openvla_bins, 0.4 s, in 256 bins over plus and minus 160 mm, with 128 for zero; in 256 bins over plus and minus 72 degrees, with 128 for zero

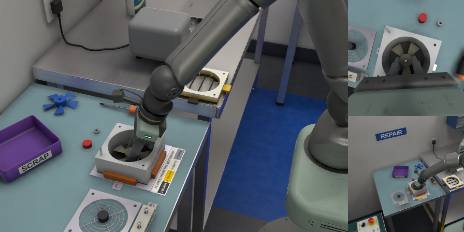R -103 85 1053, -39 71 59, -4 -65 76, 32. Base. Camera 1586, 0 -76 -65

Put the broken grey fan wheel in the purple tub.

128 119 120 128 128 128 0 128 128 128
